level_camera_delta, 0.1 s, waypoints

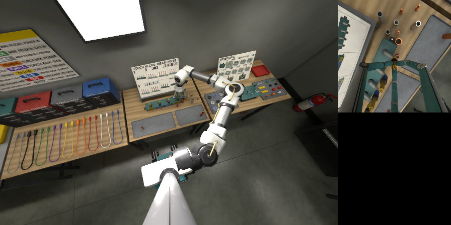R 81 930 558, 1 100 0, 22 0 -98, 11, tips 0 -13 198, 9 5 199, -11 5 199. Base. Camera 1080, 0 92 40, 100 0 0

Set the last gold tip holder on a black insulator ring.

R500502500500499500489t500503499i496498499m504498499 B500499500
